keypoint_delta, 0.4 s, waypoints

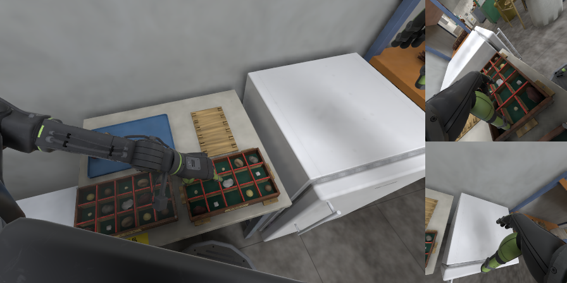R 344 216 316, 0 100 0, 20 0 98, 96, tips 15 -12 123, 21 106 124, 4 106 125, -13 107 122, -28 104 102. L -32 584 246, 3 99 11, -99 5 -13, 68, tips 15 10 124, 16 -103 125, 6 -44 79, -10 -40 66, -21 -39 59. Base. Head 12 56. Camera 659, 0 83 56, 100 0 0

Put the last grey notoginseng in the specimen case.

R500500500500500500500500500 L494500504506500501494500499t500494501i498506500m500501496r500500500l500500500 B500500500
